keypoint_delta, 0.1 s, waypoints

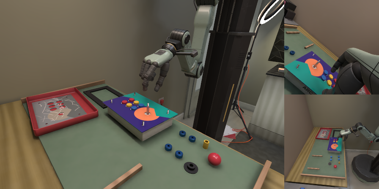R 44 235 596, -24 95 -19, -67 -30 -68, 35, tips 19 19 149, 20 93 150, 8 53 90, -13 48 80. Base. Camera 1166, 1 41 91, 100 -3 0

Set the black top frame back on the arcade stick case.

R500500500505503504494498494t500491502i499510501m500500500r500500500 B500500500
